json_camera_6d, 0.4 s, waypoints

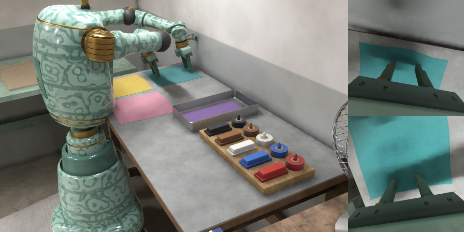R -94 -226 1920, 32 80 51, 37 39 -85, 50. L 75 -266 1972, 24 84 49, 36 39 -85, 50. Base. Camera 689, -8 -89 -45
{"right": {"position": [-0.094, -0.226, 1.920], "rotation": [0.875, -0.453, 0.172, 0.367, 0.388, -0.845], "gripper": 0.050}, "left": {"position": [0.075, -0.266, 1.972], "rotation": [0.900, -0.380, 0.212, 0.364, 0.390, -0.846], "gripper": 0.050}, "base": [0.000, 0.000, 0.000]}

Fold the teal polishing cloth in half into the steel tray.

{"right": {"position": [-0.093, -0.213, 1.926], "rotation": [0.874, -0.454, 0.170, 0.367, 0.389, -0.845], "gripper": 0.050}, "left": {"position": [0.076, -0.254, 1.979], "rotation": [0.900, -0.381, 0.211, 0.363, 0.390, -0.846], "gripper": 0.050}, "base": [0.000, 0.000, 0.000]}
